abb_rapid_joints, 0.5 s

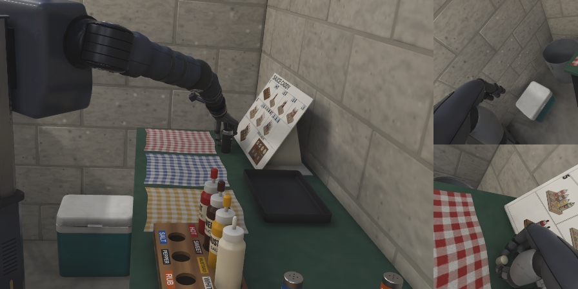R joints 74 9 -107 34 -113 36 -132, 755 -136 18, 0 -1 -100, 100 -4 0, 6, tips 15 32 125, 15 62 126, 6 43 74, -10 40 66, -21 39 60. L joints 57 88 -42 133 67 -85 63, 430 375 302, 0 0 -100, -94 -34 0, 96, tips 15 12 123, 21 -106 124, 4 -106 125, -13 -107 122, -28 -104 102. Torso joints 791. Base. Camera -731 -1035 605, 80 50 -33, 55 -83 9
T_ROB_R: MoveAbsJ [74.0,8.5,-106.7,34.0,-112.6,36.4,-132.3], vmax, fine, tool0;
T_ROB_R: g_MoveTo 5.7;
T_ROB_R: Set_thumb [14.8,32.2,124.7];
T_ROB_R: Set_index [15.3,62.4,125.5];
T_ROB_R: Set_middle [6.4,43.4,74.1];
T_ROB_R: Set_ring [-10.0,40.5,66.0];
T_ROB_R: Set_little [-21.1,39.1,59.6];
T_ROB_L: MoveAbsJ [57.2,88.3,-42.2,132.6,66.6,-84.7,62.8], vmax, fine, tool0;
T_ROB_L: g_MoveTo 96.0;
T_ROB_L: Set_thumb [15.1,12.0,123.1];
T_ROB_L: Set_index [21.1,-105.7,124.2];
T_ROB_L: Set_middle [4.0,-106.2,125.3];
T_ROB_L: Set_ring [-12.5,-106.9,121.5];
T_ROB_L: Set_little [-28.1,-104.4,102.2];
Set_torso [791.3];
Set_base [0.0,0.0,0.0];

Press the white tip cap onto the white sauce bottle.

T_ROB_R: MoveAbsJ [74.0,8.5,-106.7,33.8,-112.6,36.4,-132.3], vmax, fine, tool0;
T_ROB_R: g_MoveTo 0.0;
T_ROB_R: Set_thumb [16.8,49.5,119.2];
T_ROB_R: Set_index [18.3,45.0,120.1];
T_ROB_R: Set_middle [6.4,43.4,71.2];
T_ROB_R: Set_ring [-10.0,40.5,63.0];
T_ROB_R: Set_little [-21.1,39.1,57.5];
